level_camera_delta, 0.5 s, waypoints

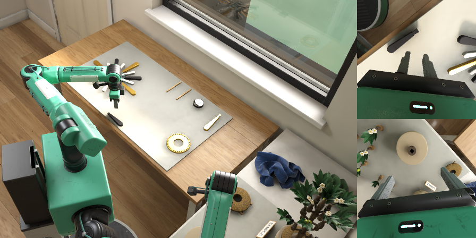R 199 1206 618, 1 100 1, -8 -1 100, 110. L -230 1449 1351, 1 100 0, -2 0 100, 29. Base. Camera 2317, 5 75 66, 100 -6 0

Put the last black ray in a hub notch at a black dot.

R500501500 L500518456500582500500 B500500500
